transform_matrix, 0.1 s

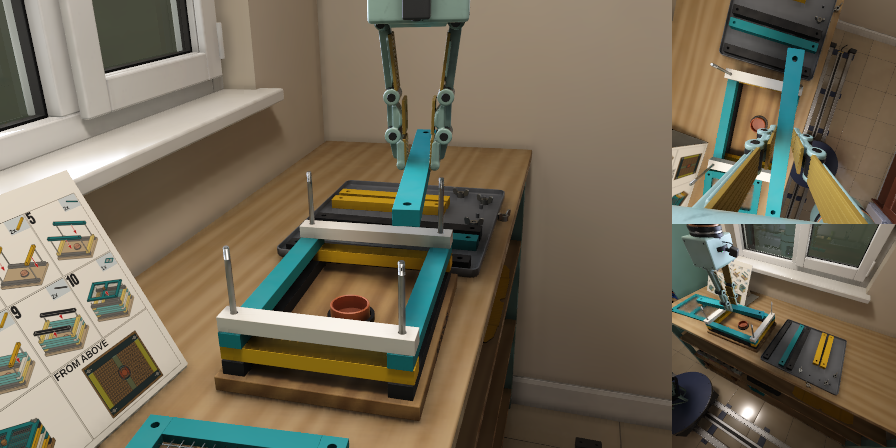R 586 -187 265, 2 -1 -100, -79 -61 -1, 29. Base. Camera 31 433 492, 71 -60 -37, -66 -75 -5
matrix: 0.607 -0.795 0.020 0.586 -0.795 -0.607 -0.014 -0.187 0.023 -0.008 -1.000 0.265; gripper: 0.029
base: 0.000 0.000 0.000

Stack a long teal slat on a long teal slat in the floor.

matrix: 0.535 -0.845 -0.003 0.559 -0.845 -0.535 -0.005 -0.170 0.002 0.005 -1.000 0.253; gripper: 0.012
